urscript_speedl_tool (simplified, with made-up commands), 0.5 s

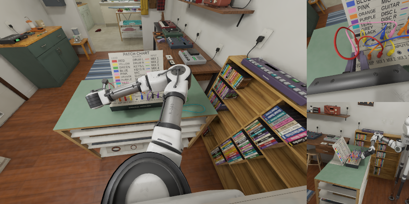R -271 468 478, -9 62 78, 99 -1 12, 13. Base. Camera 1357, 0 75 66, 100 0 0

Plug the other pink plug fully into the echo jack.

speedl(in_tool([-0.013, 0.001, 0.010, 0.01, 0.00, 0.01]), a=5)
rq_move(255)
set_base([0.000, 0.000, 0.000])
